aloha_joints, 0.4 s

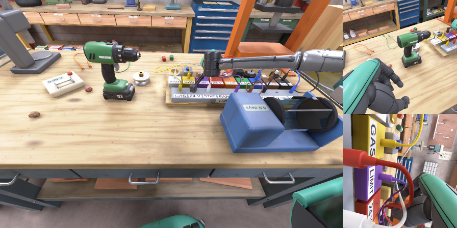R joints 113 53 -120 100 26 -71 38, 630 -366 93, 24 -80 -56, 97 23 8, 2, tips 15 34 125, 16 58 126, 6 44 66, -10 42 59, -22 40 54. L joints 16 100 15 107 129 -71 12, 426 297 280, -16 -45 -88, -95 31 1, 10, tips 15 -29 124, 15 -65 126, 7 -43 74, -10 -40 66, -22 -39 59. Torso joints 248. Base. Head -14 40. Camera 134 -21 400, 66 -19 -73, -25 -97 3
[0.272, 1.738, 0.269, 1.859, 2.256, -1.234, 0.209, 0.11, 0.015, -0.029, 0.124, 0.015, -0.065, 0.126, 0.007, -0.043, 0.074, -0.010, -0.040, 0.066, -0.022, -0.039, 0.059, 1.970, 0.925, -2.094, 1.751, 0.449, -1.237, 0.663, 0.02, 0.015, 0.034, 0.125, 0.016, 0.058, 0.126, 0.006, 0.044, 0.066, -0.010, 0.042, 0.059, -0.022, 0.040, 0.054, 0.248, 0.000, 0.000, 0.000, -0.250, 0.702]

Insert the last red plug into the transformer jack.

[0.272, 1.737, 0.269, 1.860, 2.255, -1.234, 0.210, 0.11, 0.015, -0.029, 0.124, 0.015, -0.064, 0.126, 0.007, -0.043, 0.074, -0.010, -0.041, 0.065, -0.021, -0.039, 0.059, 1.971, 0.971, -2.102, 1.793, 0.423, -1.237, 0.667, 0.00, 0.015, 0.041, 0.123, 0.017, 0.051, 0.124, 0.006, 0.044, 0.066, -0.010, 0.042, 0.059, -0.021, 0.041, 0.053, 0.248, 0.000, 0.000, 0.000, -0.250, 0.702]
